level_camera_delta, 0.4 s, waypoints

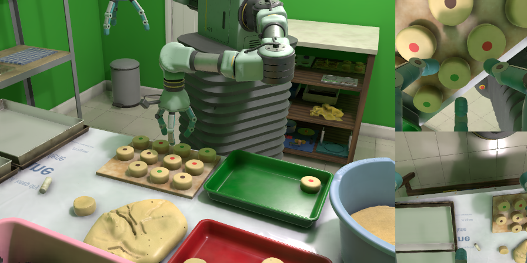R -250 315 1410, 0 100 0, 51 0 -86, 142, tips 0 -82 147, 71 41 147, -71 41 147. L -61 571 1109, 0 100 0, -79 0 61, 60, tips 0 39 146, 33 -19 147, -33 -19 146. Base. Camera 649, 1 45 89, 100 -2 0

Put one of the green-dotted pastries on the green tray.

R500500500500500500500 L392510548500498500500i500500500m501500501 B500500500
